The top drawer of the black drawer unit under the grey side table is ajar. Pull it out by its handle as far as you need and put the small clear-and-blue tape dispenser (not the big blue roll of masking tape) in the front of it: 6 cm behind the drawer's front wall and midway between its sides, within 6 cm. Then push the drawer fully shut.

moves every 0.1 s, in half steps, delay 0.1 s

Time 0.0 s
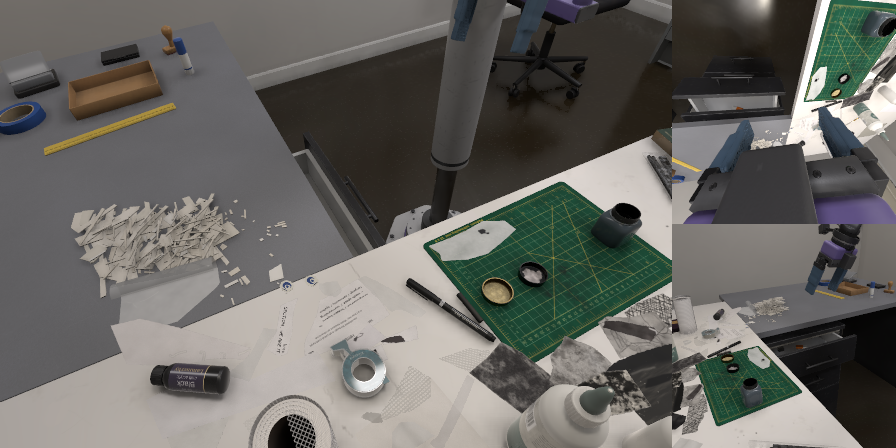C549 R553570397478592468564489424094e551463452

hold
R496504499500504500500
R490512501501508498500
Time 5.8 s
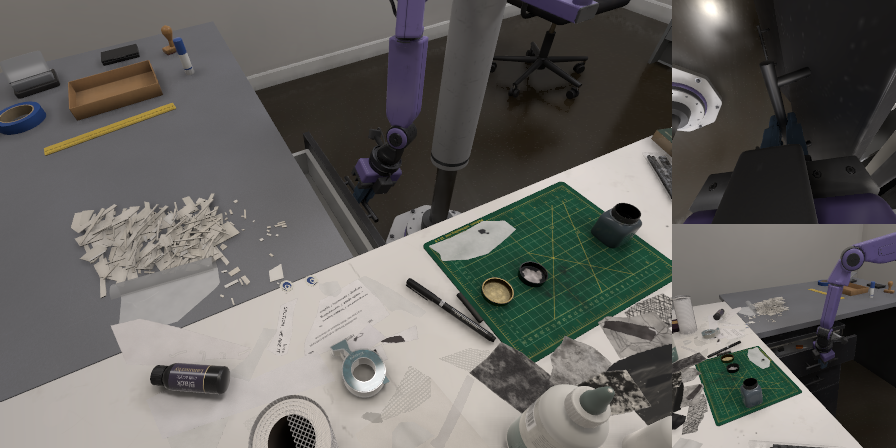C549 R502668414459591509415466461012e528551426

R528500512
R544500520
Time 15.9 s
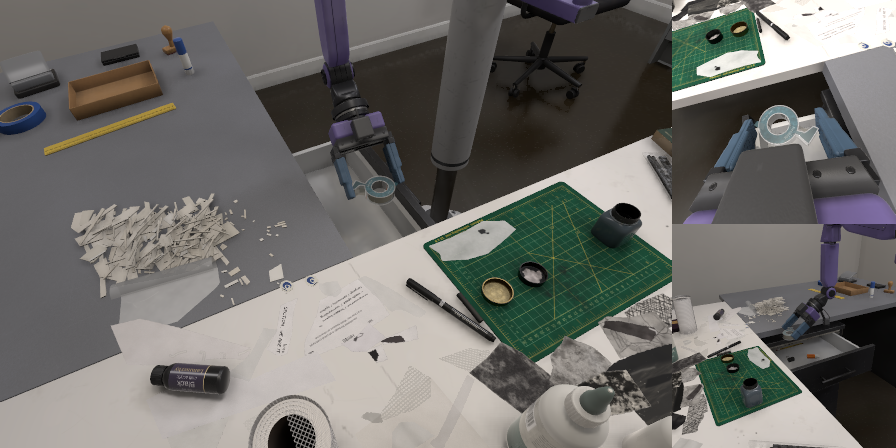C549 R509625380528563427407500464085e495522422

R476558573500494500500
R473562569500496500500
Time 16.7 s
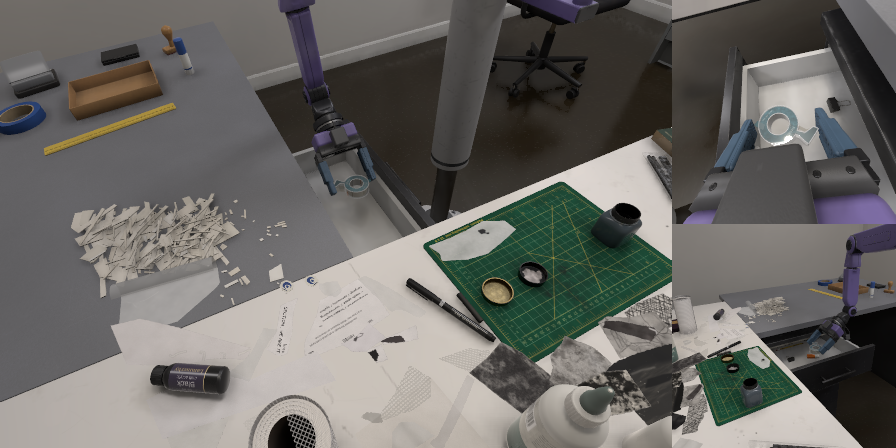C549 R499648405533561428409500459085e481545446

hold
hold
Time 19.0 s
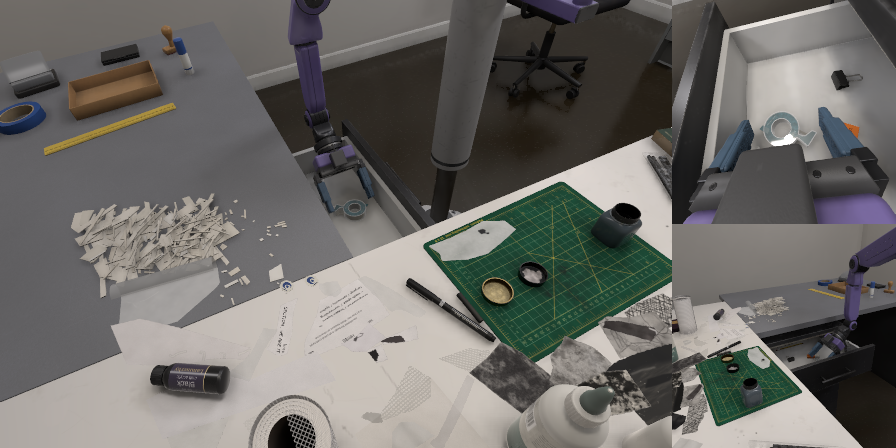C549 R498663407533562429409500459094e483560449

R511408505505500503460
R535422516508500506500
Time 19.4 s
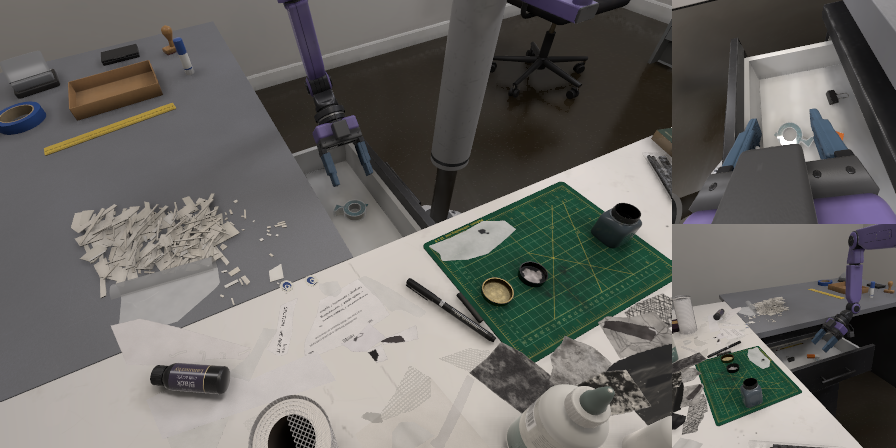C549 R502644409530566431409498459055e480539448

R588494537516500513460e527486513
R591504539516500513483
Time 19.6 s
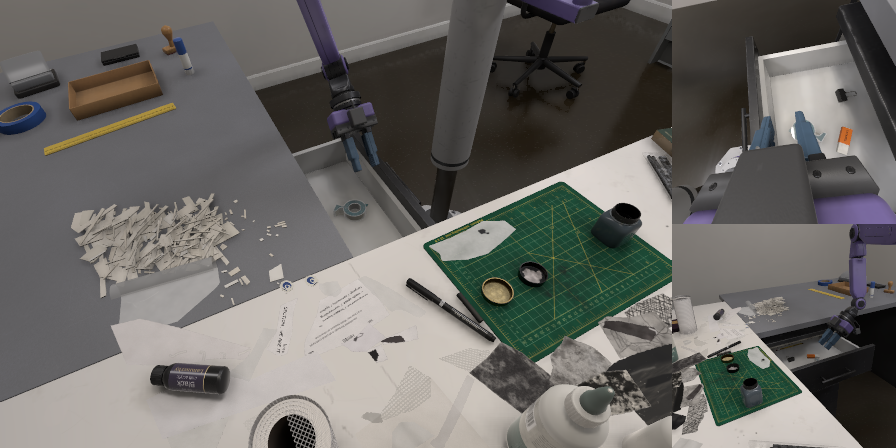C549 R512640414525573436409495459003e483533449

R589512540516500513500
R581530537514500514500
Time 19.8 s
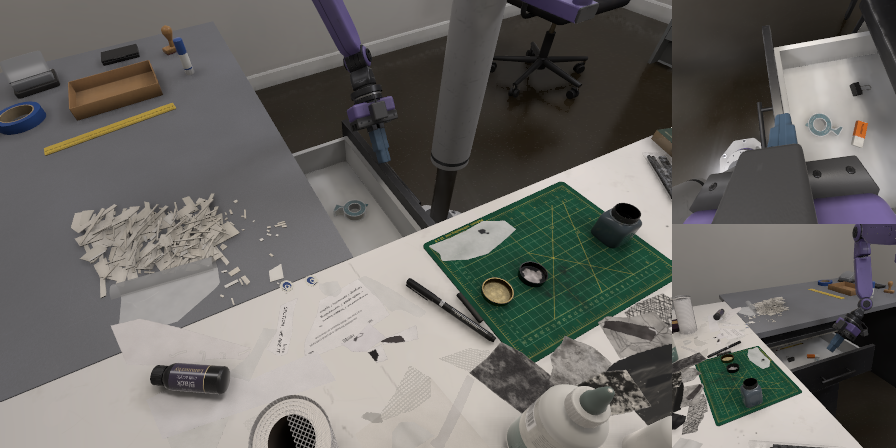C549 R523641419521578440409493460000e486535452

R570550532514500512500
R546568521511500509500
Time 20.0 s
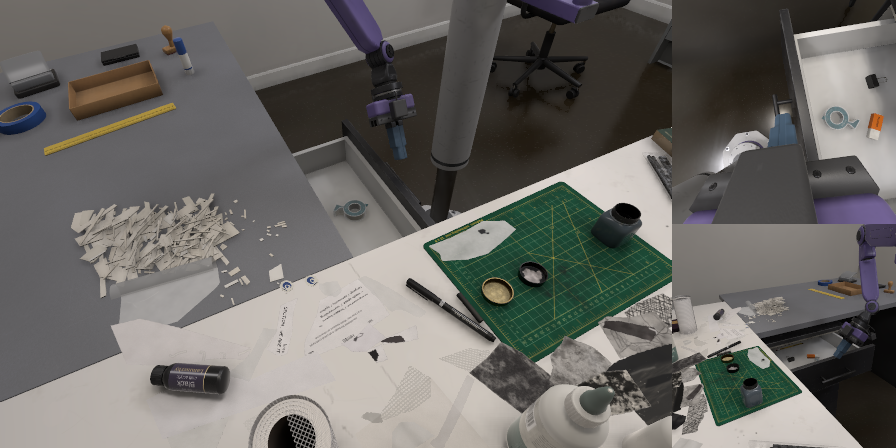C549 R530644422517581443409491460000e488538454

R526582512507500507500
R513584509507500504500
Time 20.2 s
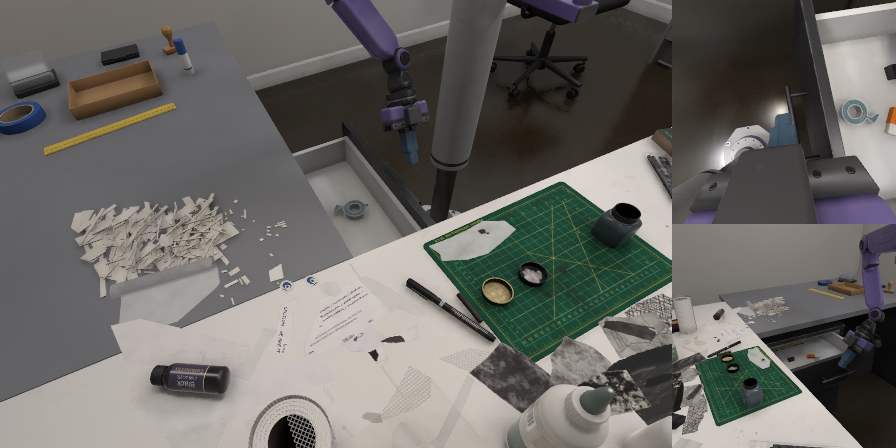C549 R535651424514583447409489460000e491547456

R506576506505500503500
R503558502
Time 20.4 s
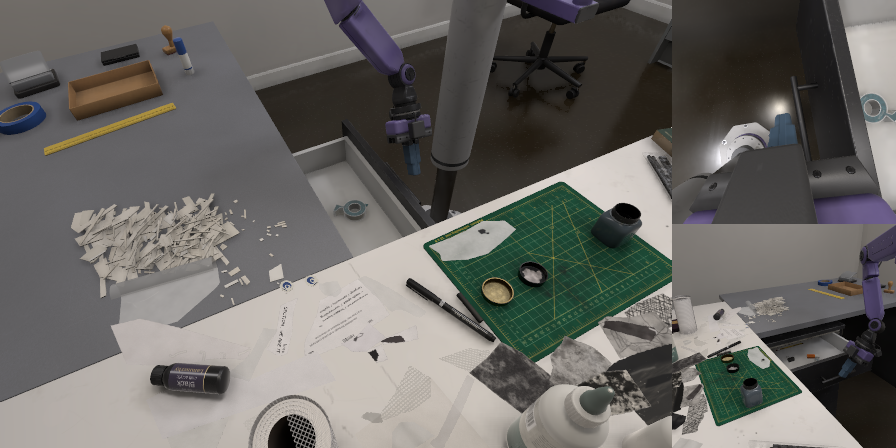C549 R537663425512585449409488459000e495559455

R502538501502500501500
R500518500
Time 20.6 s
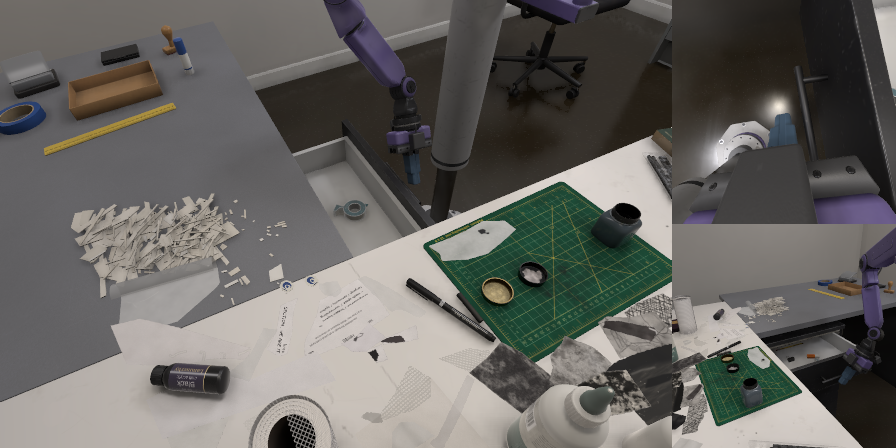C549 R537668426512585449409488459000e496561455

R500506500
hold
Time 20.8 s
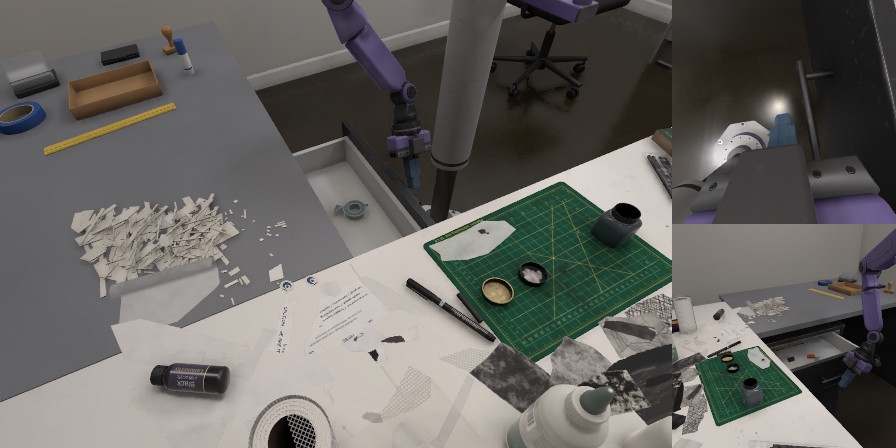C549 R537670426511585449409488459000e497563455

hold
R486498496
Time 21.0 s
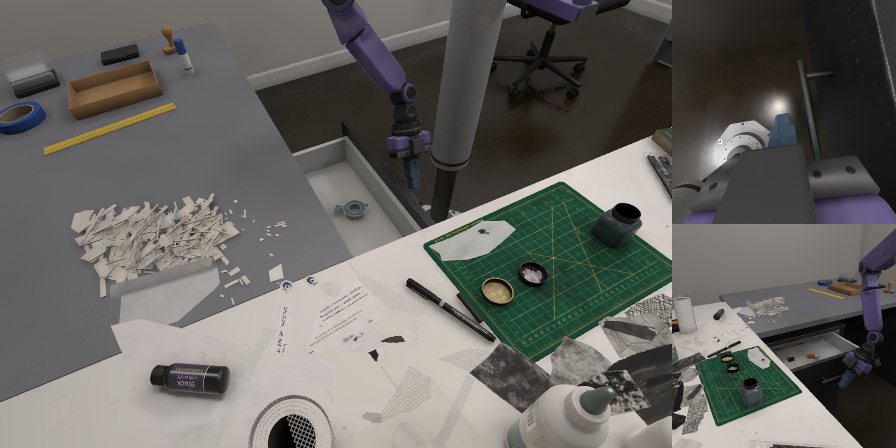C549 R537670426511586450409488459000e497563455

R472498488
R457500481
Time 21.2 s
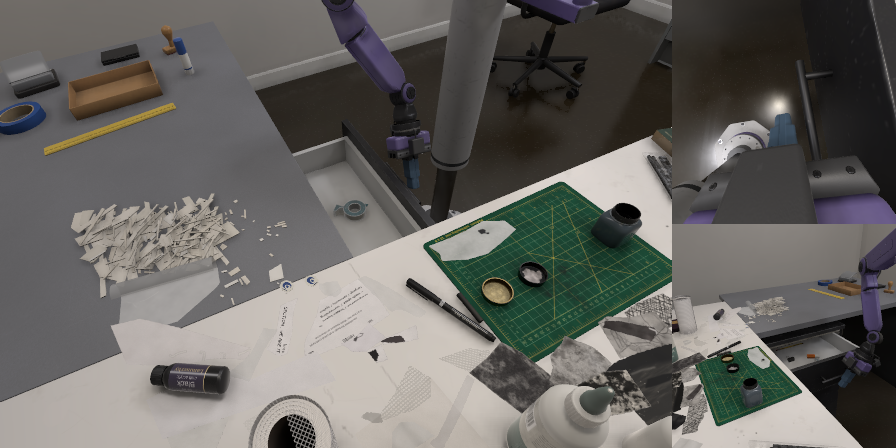C549 R536670425511586450410488459000e496563454

R446500476
R424500466
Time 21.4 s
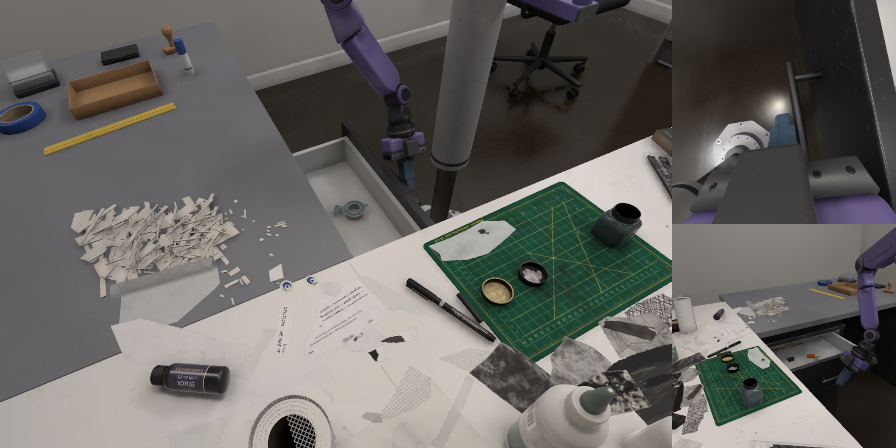C549 R533670424512586450409489459000e496561451

R418500464
R413500461
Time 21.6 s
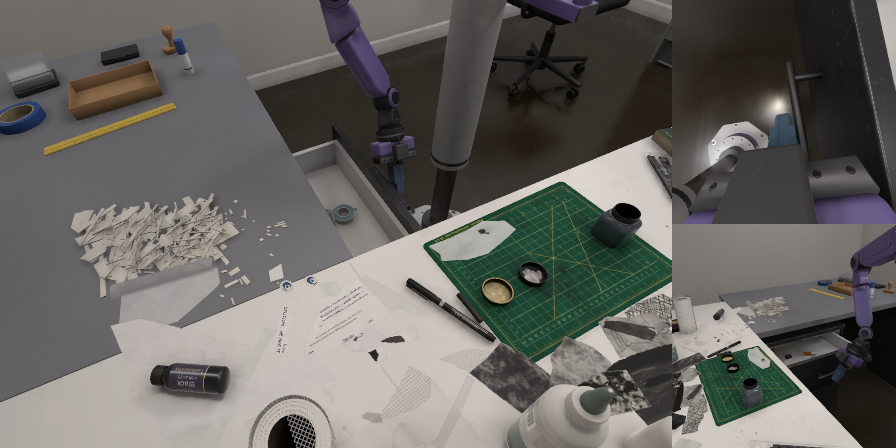C549 R523670419512586450410489459000e494557444

R415500462
R415498462
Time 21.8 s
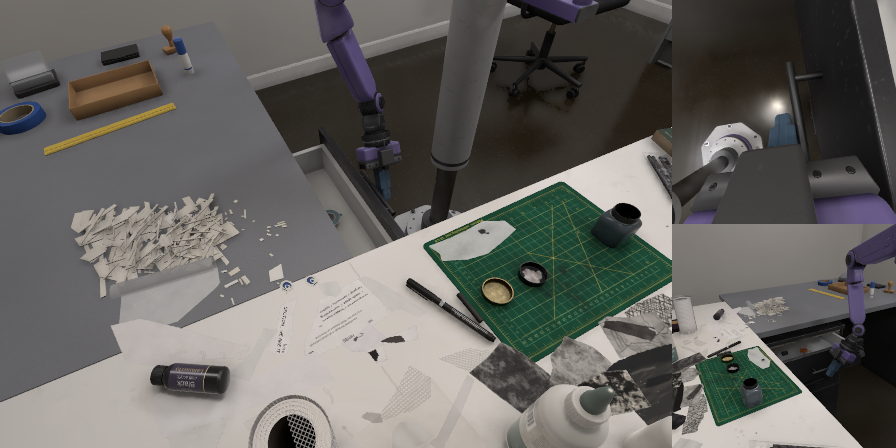C549 R516670416512586450410489459000e493556441

R415498462
R421498467
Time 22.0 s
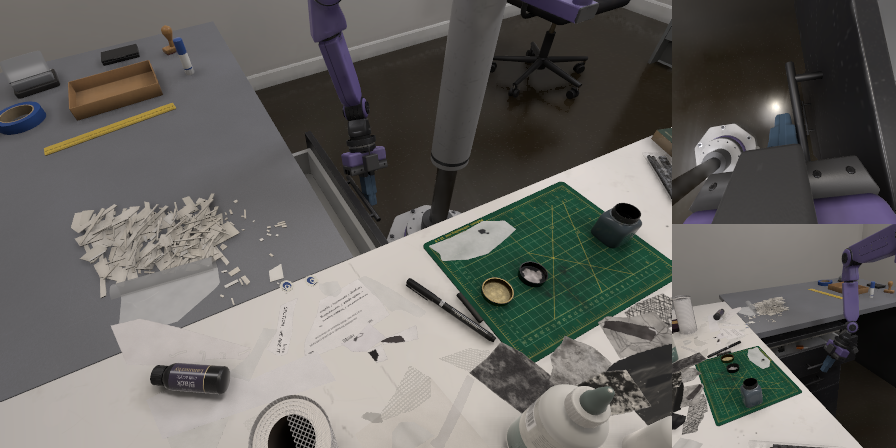C549 R508670412512586450409489459000e492555438

R431498471
R448498477
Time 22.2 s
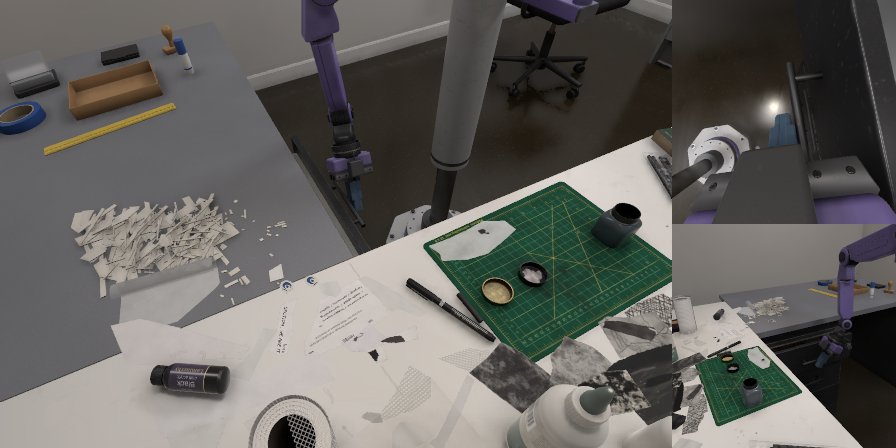C549 R499670408512586450410489459000e490554436

R459498482
R468500486
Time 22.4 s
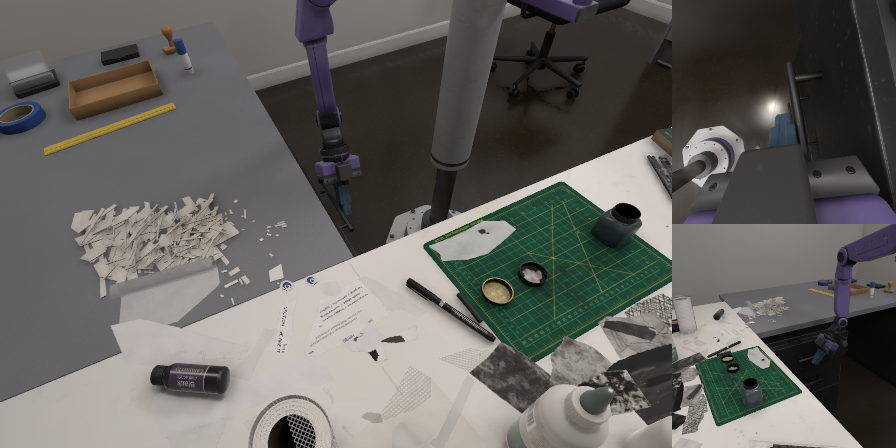C549 R493670405512586450409489459000e489554435

R472500488
R486500496
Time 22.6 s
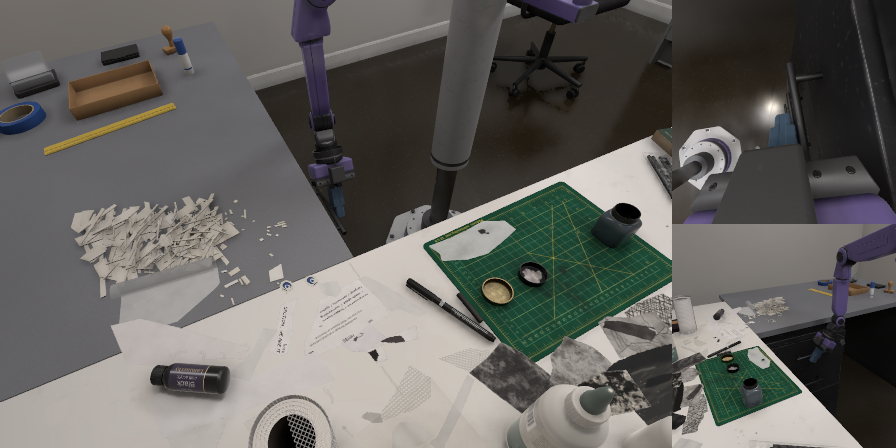C549 R489670404512586450409488459000e489554435

hold
hold
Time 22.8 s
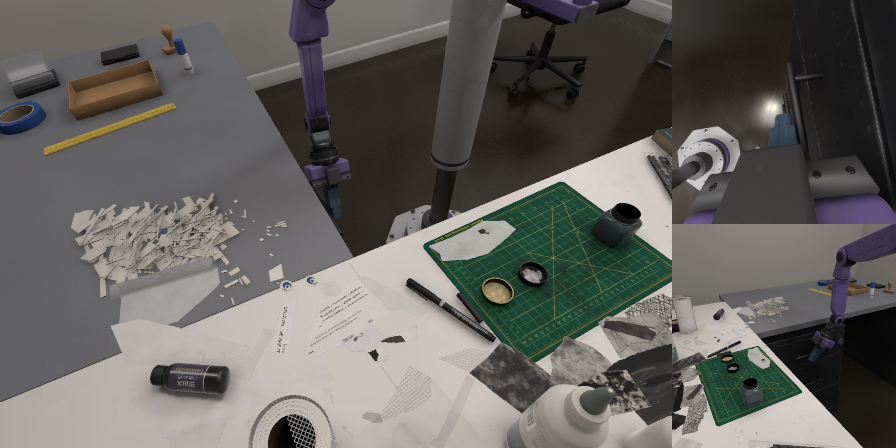C549 R488670403512586450409489459000e488554435

hold
hold
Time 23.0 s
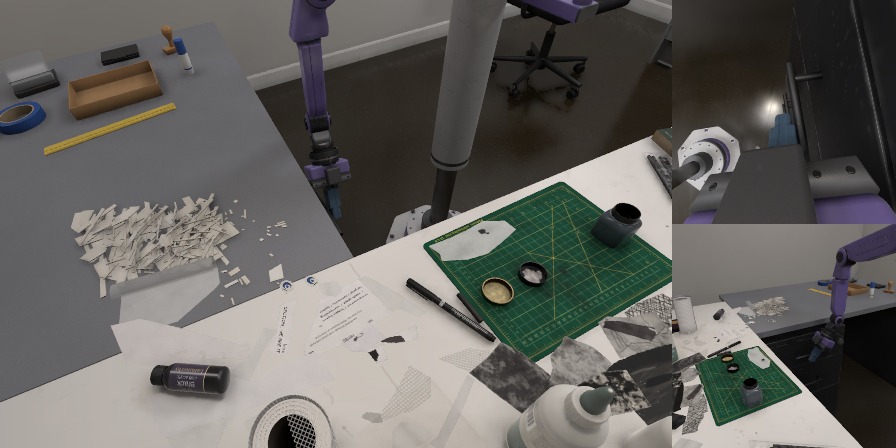C549 R488670403512586450409489459000e488554435

R509494508
R523484520500500500540
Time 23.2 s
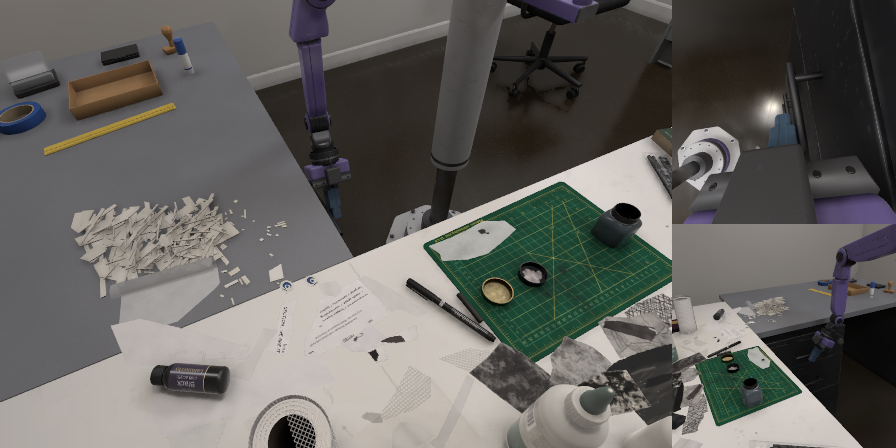C549 R488670403512586450409489459000e488554435

R539470536500500500540
R544458549500500500540
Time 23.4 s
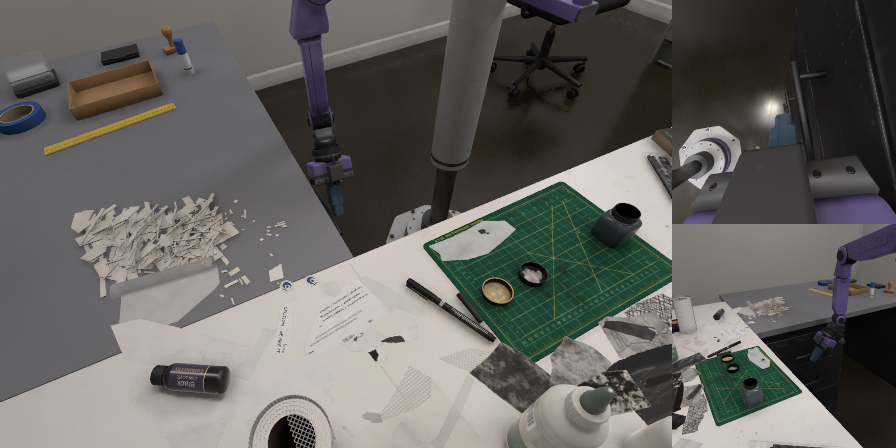C549 R490668405512586450409488459000e488552436

R537444553500498500540e492444540
R523438549500498500540
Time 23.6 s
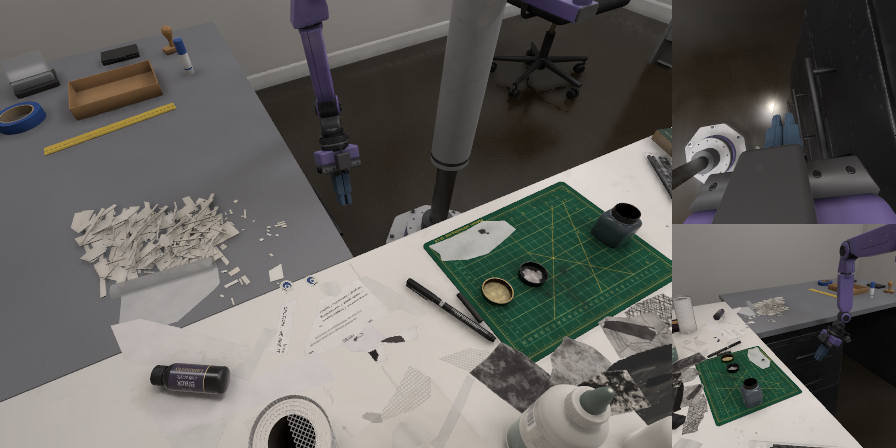C549 R496662412511586450409488459036e486544442

R515448539500500500540
R508466527501500498533
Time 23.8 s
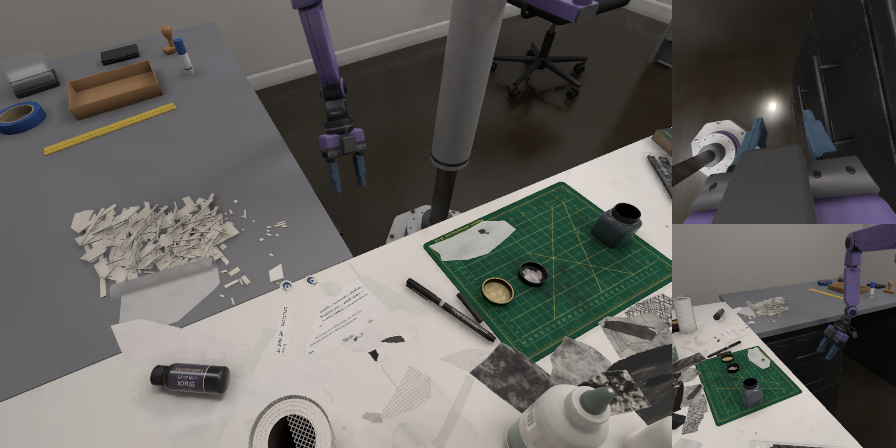C549 R498657416511586450410488459061e486541444

R504484512
hold
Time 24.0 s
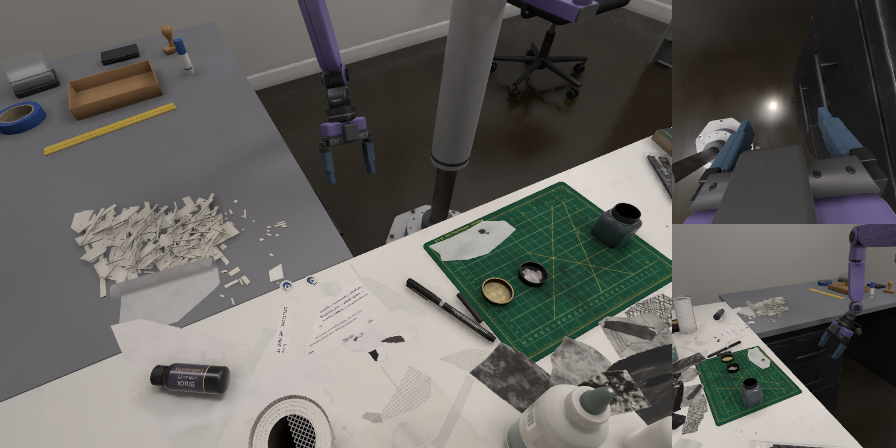C549 R499652420511586450410488459094e485536447

R500500500
hold
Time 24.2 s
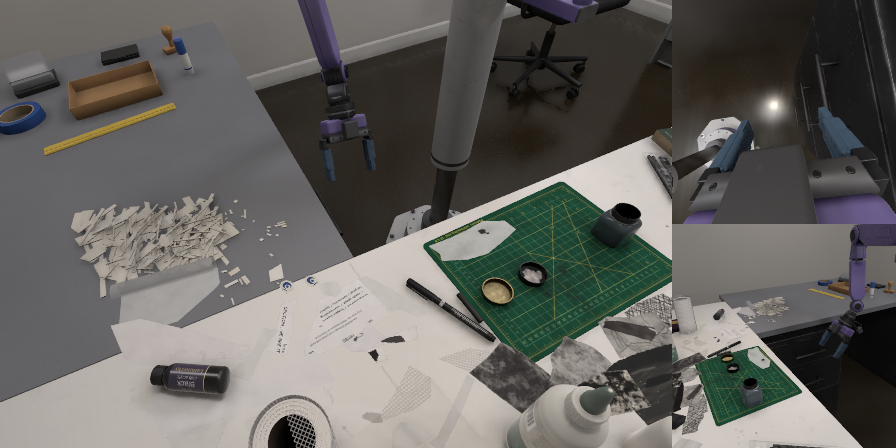C549 R499652420512586450410488459094e485536447

hold
hold
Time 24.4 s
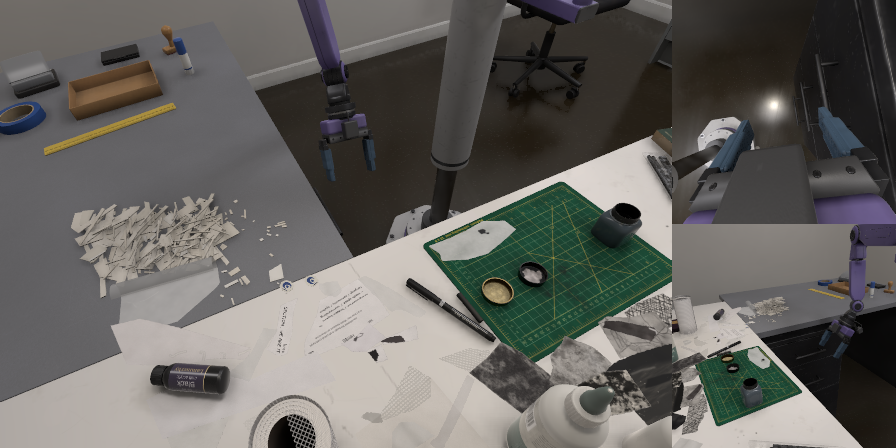C549 R499652420512586450410489459094e485536448

hold
hold
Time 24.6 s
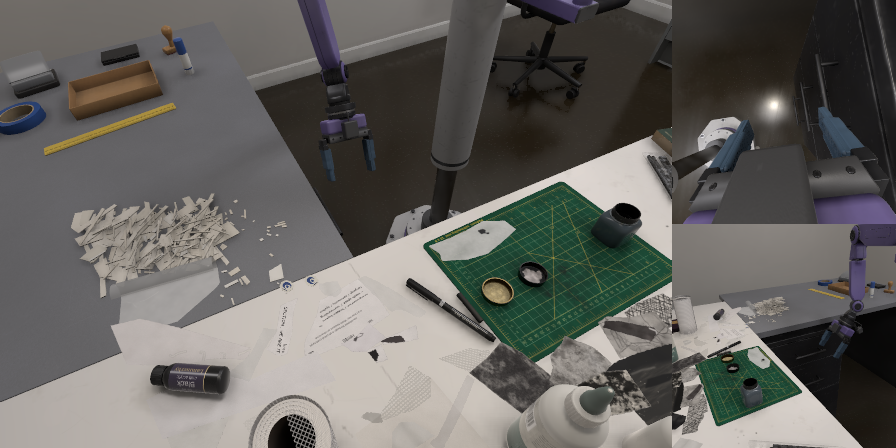C549 R499652420512586450410489459094e485536447

hold
hold
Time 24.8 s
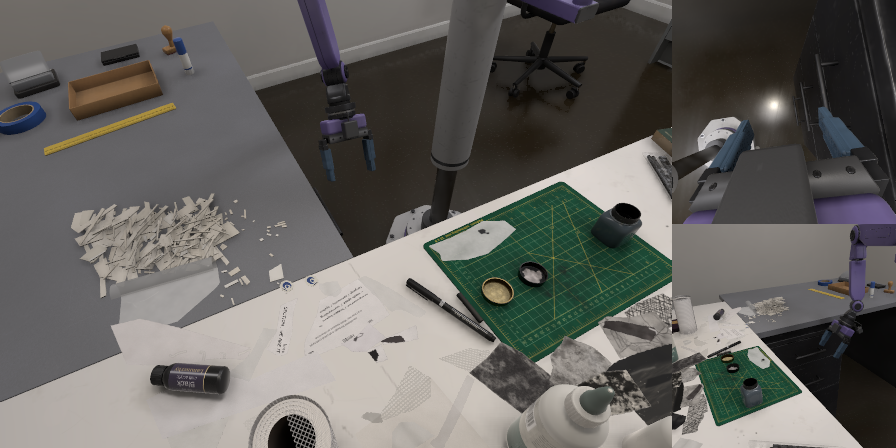C549 R499652420512586450410489459094e485536447

done
